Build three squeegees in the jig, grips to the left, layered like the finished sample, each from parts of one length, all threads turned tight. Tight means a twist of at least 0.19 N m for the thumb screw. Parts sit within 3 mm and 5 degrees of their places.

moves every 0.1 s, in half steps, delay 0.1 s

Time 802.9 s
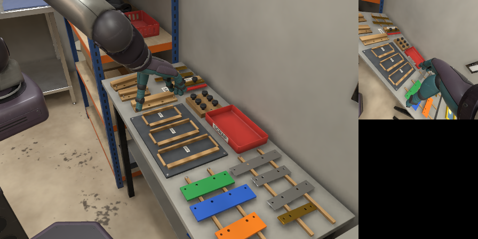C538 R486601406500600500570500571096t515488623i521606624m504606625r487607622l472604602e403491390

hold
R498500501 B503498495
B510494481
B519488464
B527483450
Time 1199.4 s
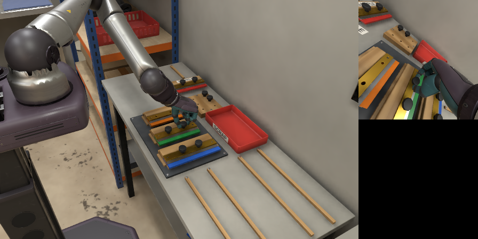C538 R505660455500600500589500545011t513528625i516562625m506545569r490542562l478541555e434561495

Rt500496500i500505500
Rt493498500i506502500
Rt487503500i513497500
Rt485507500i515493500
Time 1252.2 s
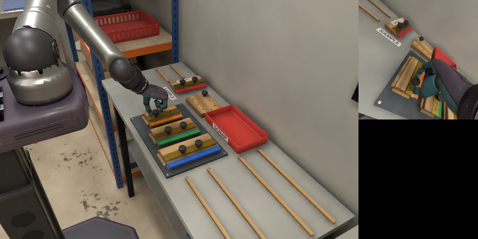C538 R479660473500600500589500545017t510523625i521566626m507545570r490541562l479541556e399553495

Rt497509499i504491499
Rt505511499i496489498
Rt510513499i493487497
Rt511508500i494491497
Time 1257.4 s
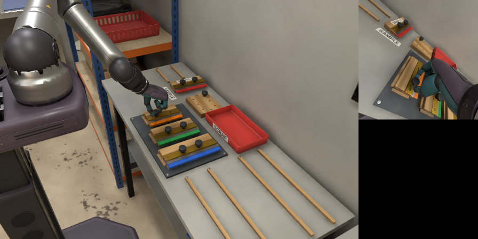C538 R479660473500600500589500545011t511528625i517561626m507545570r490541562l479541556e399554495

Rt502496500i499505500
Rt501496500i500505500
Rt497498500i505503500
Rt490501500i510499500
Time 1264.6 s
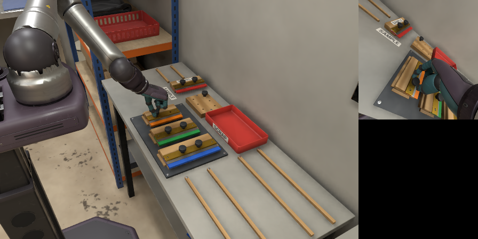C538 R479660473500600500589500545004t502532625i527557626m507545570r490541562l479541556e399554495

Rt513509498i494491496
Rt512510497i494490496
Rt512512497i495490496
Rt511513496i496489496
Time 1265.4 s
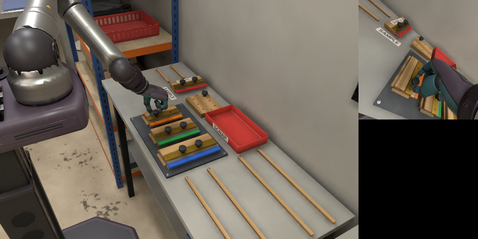C538 R479660473500600500589500545012t514526625i516562626m507545570r490541562l479541556e399554495

Rt494499500i506502500
Rt488503500i512498500
Rt485507500i514494500
Rt490508500i510493500
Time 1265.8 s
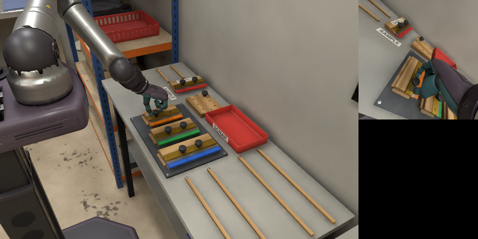C538 R479660473500600500589500545017t509524625i522566626m507545570r490541562l479541556e399554495

Rt498509499i502491499
Rt507512499i495488498
Rt510513498i492487496
Rt511508499i494491497
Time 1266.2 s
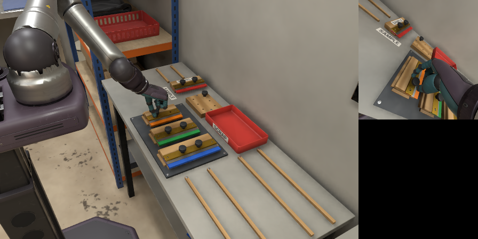C538 R479660473500600500589500545003t501533625i529557625m507545570r490541562l479541556e399554495

hold
Rt511507499i495492496
Rt512508498i494492496
Rt512509498i493491496
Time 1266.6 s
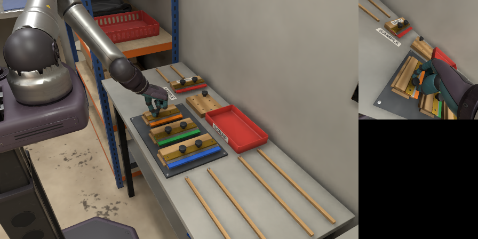C538 R479660473500600500589500545004t503532625i527557626m507545570r490541562l479541556e399554495

Rt513510497i494491496
Rt512511497i495490496
Rt511512496i496489496
R499500498t510513496
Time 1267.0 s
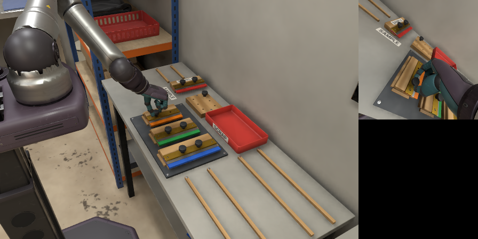C538 R479660473500600500589500545010t509528625i520561626m507545570r490541562l479541556e399554495

Rt504499500i497502500
Rt502497500i499505500
Rt501496500i500505500
Rt497498500i505503500
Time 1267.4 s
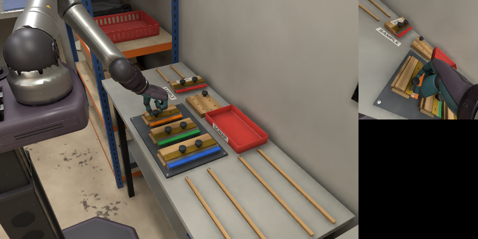C538 R479660473500600500589500545014t514525625i515564626m507545570r490541562l479541556e399554495

Rt490501500i510500500
Rt486505500i514495500
Rt487507500i512493500
Rt494509499i505492499
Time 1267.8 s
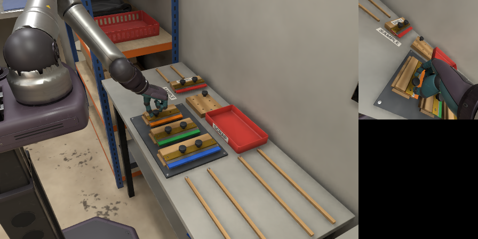C538 R479660473500600500589500545015t506525625i525565626m507545570r490541562l479541556e399554495

Rt503511499i497490498
Rt510513499i493487497
Rt512508500
Ri495491497
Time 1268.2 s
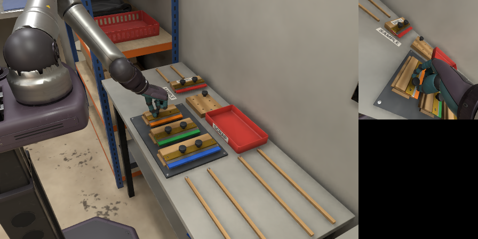C538 R479660473500600500589500545002t501534624i529557625m507545570r490541562l479541556e399554495

Rt511507499i494492496
Rt511507498
Rt512508498i494491496
Rt512509497i494491496
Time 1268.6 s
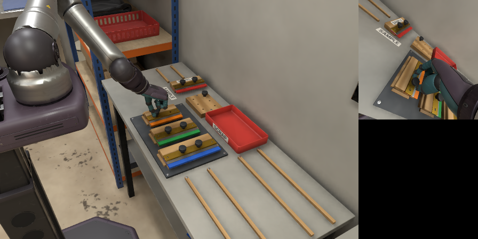C538 R479660473500600500589500545005t504531625i526558626m507545570r490541562l479541556e399554495

Rt513510497i494490496
Ri494490496
Rt511513496
Rt505500500i497501500
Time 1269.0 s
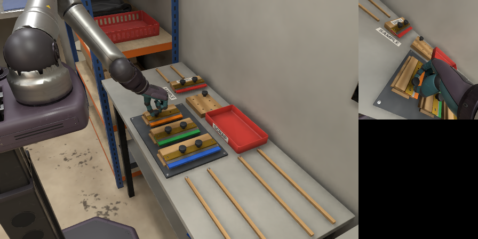C538 R479660473500600500589500545011t510527625i519561626m507545570r490541562l479541556e399554495

Rt503498499i499504500
Rt502496500i500505500
Rt499497500i502504500
Rt492500500i507501500
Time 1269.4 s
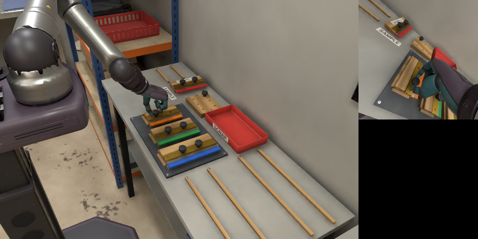C538 R479660473500600500589500545015t515525624i516565626m507545570r490541562l479541556e399554495

Rt486504500i512497500
Rt486507500i514493500
Rt492508500i509492500
Rt501510500i501491499
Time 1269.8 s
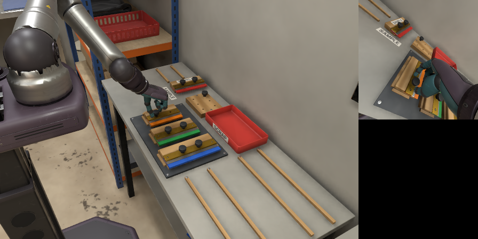C538 R479660473500600500589500545013t502526625i528564626m507545570r490541562l479541556e399554495

Rt508512499i494488497
Rt510512498i492487496
Rt511507499i494491497
hold
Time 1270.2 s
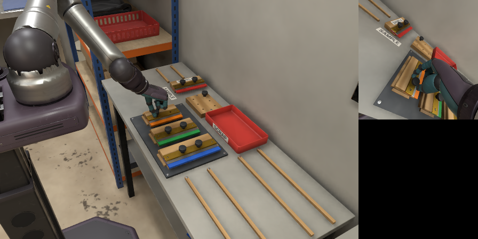C538 R479660473500600500589500545002t502534625i529556626m507545570r490541562l479541556e399554495

Rt511507499i494492496
Rt512509498i494492496
Rt512509497i493491495
Rt512511497i494490496
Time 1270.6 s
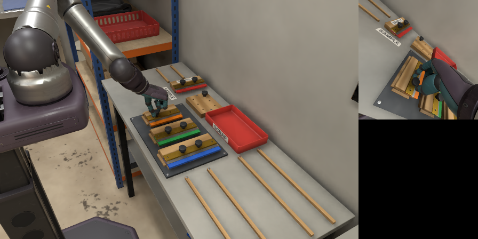C538 R479660473500600500589500545007t505530625i525559626m507545570r490541562l479541556e399554495

Rt512512496i495489496
Ri496489496
Rt509514496
Rt503499500i498502500
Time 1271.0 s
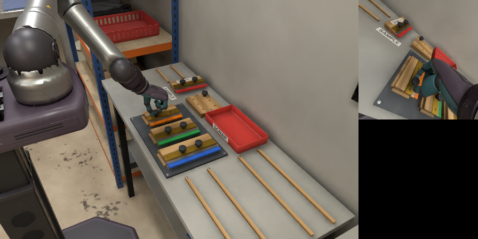C538 R479660473500600500589500545011t513527625i517561626m507545570r490541562l479541556e399554495

Rt501496500i500505500
Rt499496500i501505500
Rt495498500i505503500
Rt489502500i511499500
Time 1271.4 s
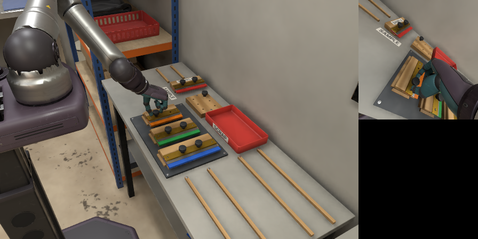C538 R479660473500600500589500545016t515524625i516565626m507545570r490541562l479541556e399554495

Rt486506500i514494500
Rt489508500i511492500
Rt496509499i503491499
Rt505511499i496489498
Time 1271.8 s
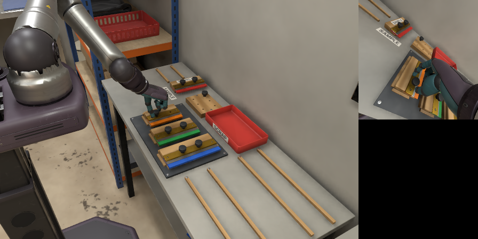C538 R479660473500600500589500545011t501528625i530562626m507545570r490541562l479541556e399554495

Rt510513498i493487496
Rt511508499i494491497
hold
Rt511507499i494492496
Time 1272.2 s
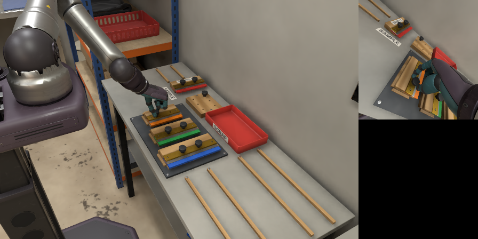C538 R479660473500600500589500545002t502534624i529556626m507545570r490541562l479541556e399554495

Rt511508498i494491496
Rt512508498i493491496
Rt512510497
Rt512511497i494490496
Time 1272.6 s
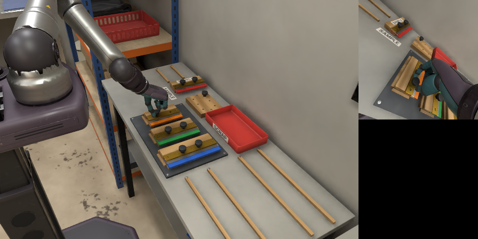C538 R479660473500600500589500545007t505530624i524559626m507545570r490541562l479541556e399554495

Rt511512497
Rt510513496i496489496
Rt505500500i497501500
Rt503497500i498504500
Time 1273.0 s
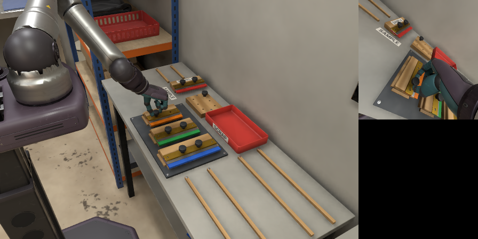C538 R479660473500600500589500545011t513527625i517562626m507545570r490541562l479541556e399554495

Rt501496500i500505500
Rt498497500i504504500
Rt491500500i509501500
Rt486504500i513496500
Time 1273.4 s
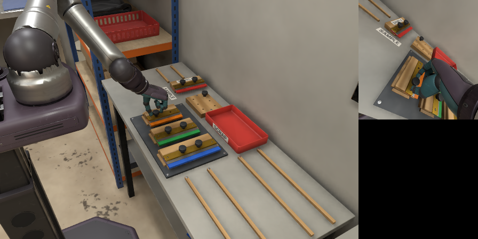C538 R479660473500600500589500545017t515523625i516566626m507545570r490541562l479541556e399554495

Rt486508500i513493500
Rt493509499i507492499
Rt502511499i499490498
Rt509512499i493487497
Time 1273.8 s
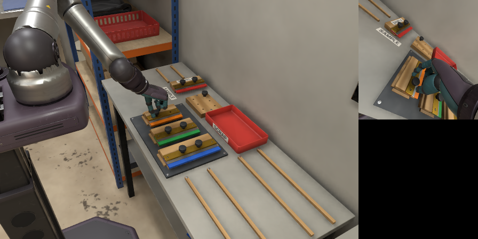C538 R479660473500600500589500545008t499529625i531561626m507545570r490541562l479541556e399554495

Rt510511499i493488497
Rt511507499i494491497
Rt511507499
Rt511507498i494492496
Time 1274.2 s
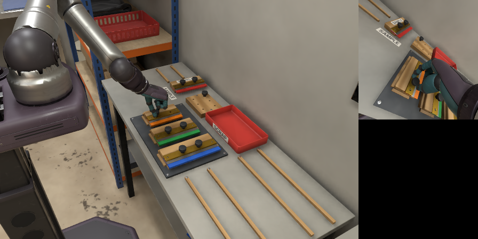C538 R479660473500600500589500545002t502534625i528556626m507545570r490541562l479541556e399554495

Rt512508498i494492496
Rt512509498i493491496
Rt513510497i494490496
Ri495489496
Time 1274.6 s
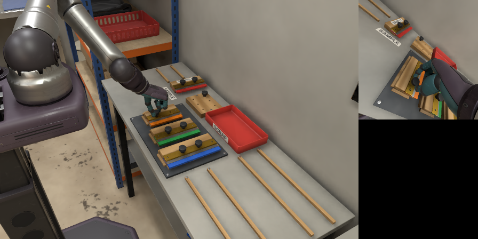C538 R479660473500600500589500545008t506530625i523560626m507545570r490541562l479541556e399554495

Rt511513496i497489496
hold
Rt503498500i498503500
Rt502496500i499506500
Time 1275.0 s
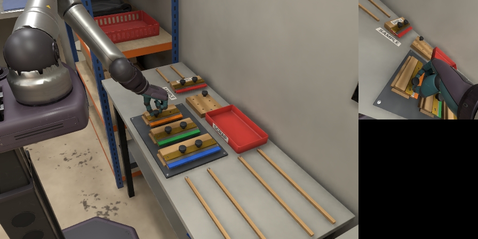C538 R479660473500600500589500545011t513527625i516562626m507545570r490541562l479541556e399554495

Rt500496500i501505500
Rt494499500i506502500
Rt488503500i512497500
Rt485507500i514494500
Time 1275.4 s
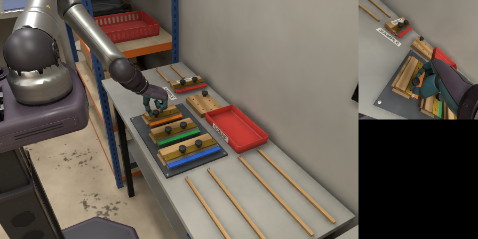C538 R479660473500600500589500545018t513523625i517567626m507545570r490541562l479541556e399554495

Rt490508500i510493500
Rt498509499i502491499
Rt507512499i495488498
Rt510512498i492487496
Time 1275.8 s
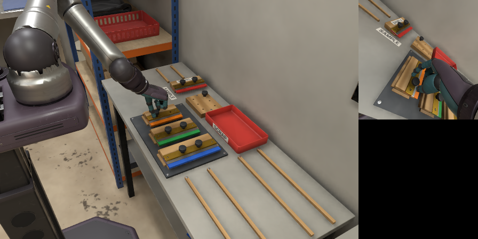C538 R479660473500600500589500545006t499531625i531559626m507545570r490541562l479541556e399554495

Rt511507500i494491497
Rt511507499
Ri495492496
Rt512508498i494491496
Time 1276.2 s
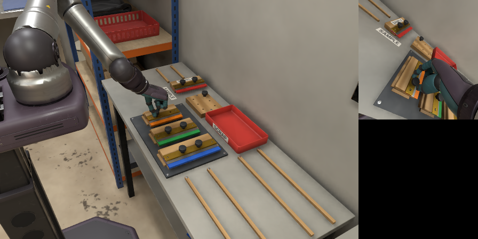C538 R479660473500600500589499545003t503533625i528557626m507545570r490541562l479541556e399554495

Rt512508498i493491496
Rt513509497i494490496
Rt512511497i494490496
Rt512512496
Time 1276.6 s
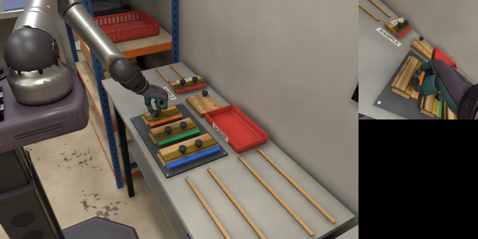C538 R479660473500600500589500545009t507529625i522560626m507545570r490541562l479541556e399554495

Ri497488496
Rt504499499i498502499
Rt502496500i499505500
Rt500496500i500505500
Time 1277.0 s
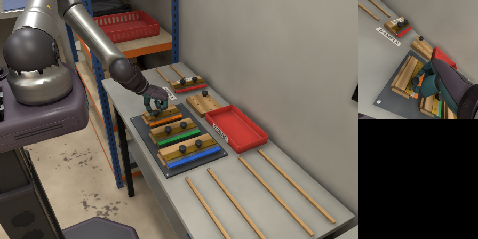C538 R479660473500600500589500545012t515527625i516562626m507545570r490541562l479541556e399554495

Rt496498500i504503500
Rt490501500i510499500
Rt486505500i514495500
Rt487508500i512493500
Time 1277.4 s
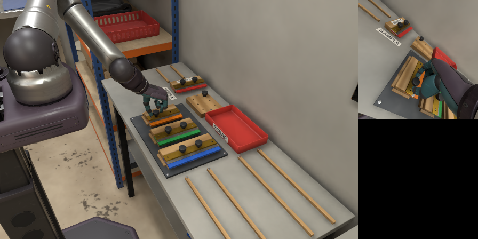C538 R479660473500600500589500545017t511523624i520566626m507545570r490541562l479541556e399554495

Rt495509500i505492500
Rt503511499i497490498
Rt510513498i493487496
Rt511508500
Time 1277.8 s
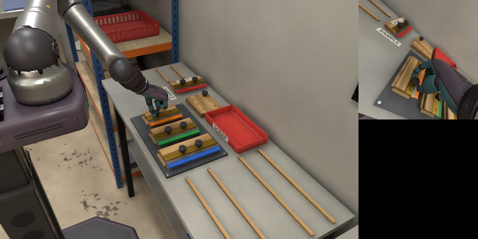C538 R479660473500600500589500545003t501533625i530557626m507545570r490541562l479541556e399554495

Rt511507500i495491497
Rt511507499i494492497
R499500498t511507498i493492496
Rt512508498i493491496
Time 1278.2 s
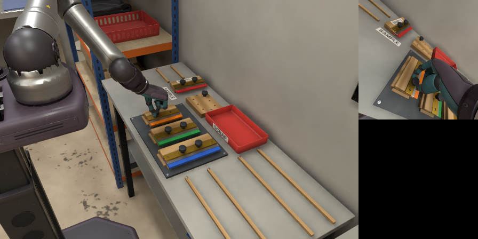C538 R479660473500600500589500545004t503533625i528557626m507545570r490541562l479541556e399554495

Rt512509497i494491496
Rt512511497i494490496
Rt512512496
Ri496489496
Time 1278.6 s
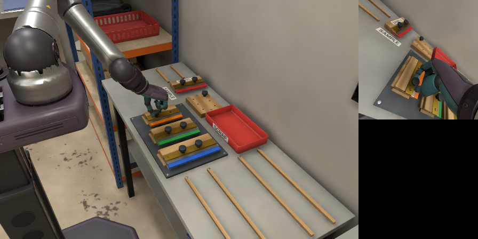C538 R479660473500600500589500545009t508528625i521561626m507545570r490541562l479541556e399554495

Rt505500500i497501500
Rt503497500i498504500
Rt502496500i500505500
Rt499497500i502504500
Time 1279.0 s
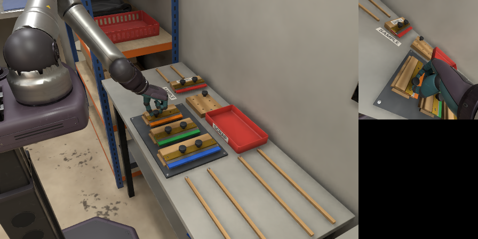C538 R479660473500600500589500545013t514526625i515563626m507545570r490541562l479541556e399554495

Rt492500500i508501500
Rt487504500i513497500
Rt486507500i514493500
Rt491508500i508492500
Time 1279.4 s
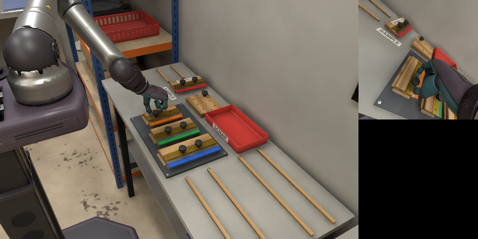C538 R479660473500600500589500545016t508524625i523566626m507545570r490541562l479541556e399554495

Rt500510499i500491498
Rt508512499i494488497
Rt510512498i492487496
Rt511507499i495491497
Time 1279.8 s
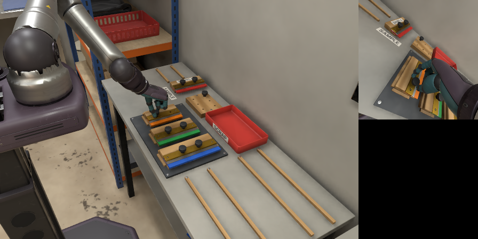C538 R479660473500600500589500545002t501533624i529556625m507545570r490541562l479541556e399554495

Ri495492497
Rt512507499i495492496
Rt512508498i494492496
Rt512509498i493491496
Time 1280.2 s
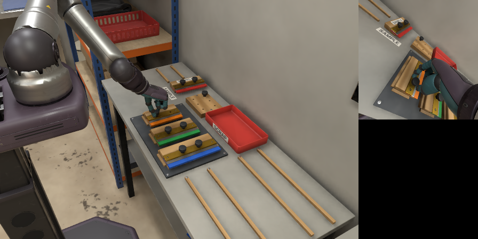C538 R479660473500600500589500545005t503532624i527557626m507545570r490541562l479541556e399554495

Rt512510497i493491496
Rt512511497i494490496
Rt511513496i496489496
hold
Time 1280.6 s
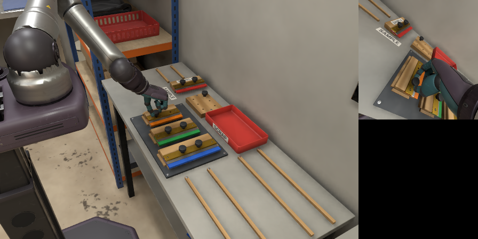C538 R479660473500600500589500545010t510528625i519561626m507545570r490541562l479541556e399554495

Rt504499499i498502500
Rt502496500i499505500
Rt501496500i501505500
Rt495498500i505503500
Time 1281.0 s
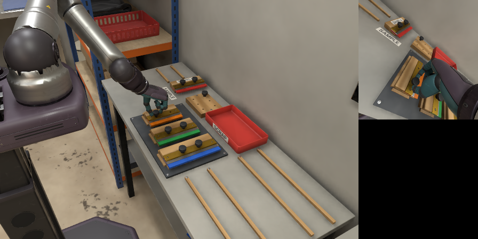C538 R479660473500600500589500545014t514525624i515564626m507545570r490541562l479541556e399554495

Rt489502500i511499500
Rt485506500i514495500
Rt489508500i511493500
Rt497509499i504491499
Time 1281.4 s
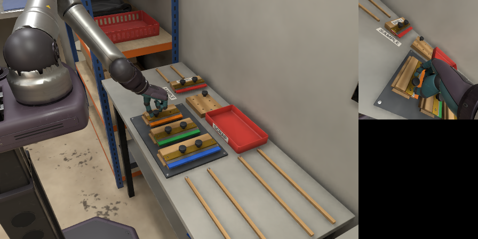C538 R479660473500600500589500545015t505525625i526565626m507545570r490541562l479541556e399554495

Rt505511499i496489498
Rt510513499i493487497
Rt511508500i494491497
hold
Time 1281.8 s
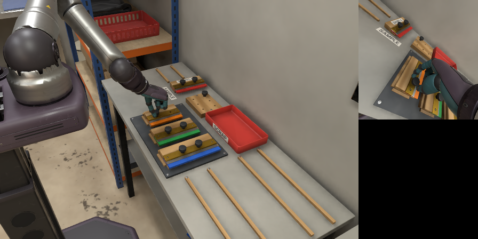C538 R479660473500600500589500545002t502534624i529556625m507545570r490541562l479541556e399554495

Rt511507499i494492496
Rt511507498i494492496
Rt511508497i493491496
Rt512509497i494491496
